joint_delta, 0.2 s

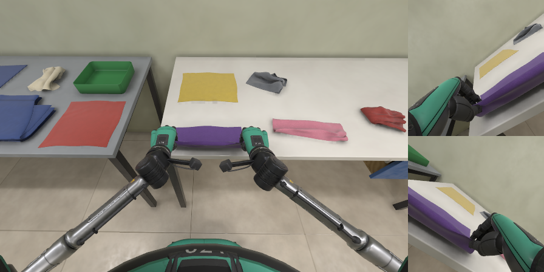R joints 2 38 -38 122 -25 -55 64, 459 -140 864, 45 0 -89, 89 0 45, 0, tips 17 38 126, 21 51 126, 3 50 127, -13 47 122, -27 49 109. L joints 3 30 -39 119 -29 -57 60, 464 109 863, 46 1 -89, -89 -1 -46, 0, tips 14 -39 125, 22 -53 126, 4 -52 127, -13 -47 121, -28 -49 109. Torso joints 310. Base. Head 0 49. Camera 104 0 1359, 61 0 -79, 0 -100 0

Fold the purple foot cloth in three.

R572495502488653434417500t504543476i498477488m503485492r500501500l500500500 L564487510489640427416500t506460478i497527487m501512493l500499500 B500500500
